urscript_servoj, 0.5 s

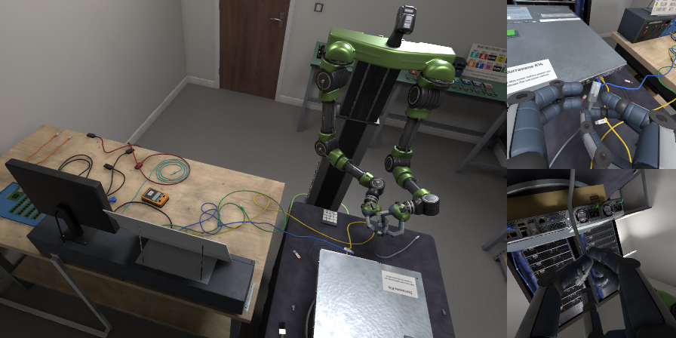R joints -51 9 85 -70 -69 -9, 580 152 1003, 88 42 -21, -38 90 21, 0, tips 0 -8 146, 12 4 147, -12 6 147. L joints 13 6 103 71 -97 40, 603 144 1042, 71 -50 -50, -54 -84 6, 23, tips 0 20 130, 12 -19 131, -12 -20 131. Torso joints 704. Base. Camera 1466 -332 2107, -70 -11 -70, -24 97 8
servoj([-0.8945, 0.1514, 1.4821, -1.2251, -1.2052, -0.1588]) # right
rq_move(255) # right
set_thumb([0.000, -0.008, 0.146]) # right
set_index([0.012, 0.004, 0.147]) # right
set_middle([-0.012, 0.006, 0.147]) # right
servoj([0.2270, 0.0982, 1.7960, 1.2430, -1.6941, 0.6943]) # left
rq_move(209) # left
set_thumb([0.000, 0.020, 0.130]) # left
set_index([0.012, -0.019, 0.131]) # left
set_middle([-0.012, -0.020, 0.131]) # left
set_torso([0.704])
set_base([0.000, 0.000, 0.0000])

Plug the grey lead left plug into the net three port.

set_thumb([0.000, 0.015, 0.133]) # right
set_index([0.012, -0.013, 0.137]) # right
set_middle([-0.012, -0.011, 0.138]) # right
servoj([0.3157, 0.0421, 1.9405, 1.2855, -1.7996, 0.7544]) # left
rq_move(208) # left
set_thumb([0.000, 0.021, 0.130]) # left
